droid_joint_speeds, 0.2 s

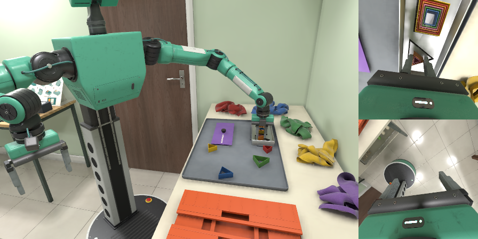R joints 14 86 -18 132 -96 89 -137, 382 -409 281, 0 0 -100, 0 -100 0, 110. L joints 60 66 -91 72 87 -59 -56, 547 590 36, 0 -1 -100, 89 46 0, 29. Torso joints 763. Base. Camera 1008 -503 640, -65 65 -39, 73 69 -7

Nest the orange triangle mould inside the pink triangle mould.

[0.00, 0.00, 0.00, 0.00, 0.00, 0.00, 0.00, 0.00, -0.01, -0.01, 0.00, 0.00, 0.00, 0.01, 0.01, 0.76, 0.000, 0.000, 0.000, 0.00]
